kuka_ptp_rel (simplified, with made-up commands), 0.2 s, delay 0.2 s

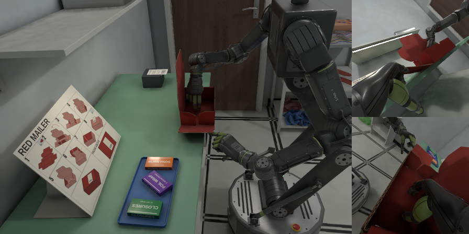R joints 33 27 -47 99 66 -73 -41, 412 -46 837, 1 0 -100, 7 100 0, 50, tips 15 14 125, 24 80 125, 6 79 125, -10 40 66, -21 39 60. L joints -31 16 20 97 126 -60 -110, 317 250 816, 62 -52 -59, -45 37 -81, 71, tips 15 12 123, 15 -105 124, 6 -44 74, -10 -41 66, -21 -39 59. Torso joints 463. Base. Camera 308 1133 1517, 16 -83 -53, -99 -13 -8

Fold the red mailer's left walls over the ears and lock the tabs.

R: GRIP(49.5)
L: PTP_REL {A1 2.28, A2 5.01, A3 -2.19, A4 2.62, A5 -1.73, A6 -0.36, A7 5.89}
L: GRIP(72.2)
L: SET_index({index_x 0.0, index_y -1.1, index_z -0.6})
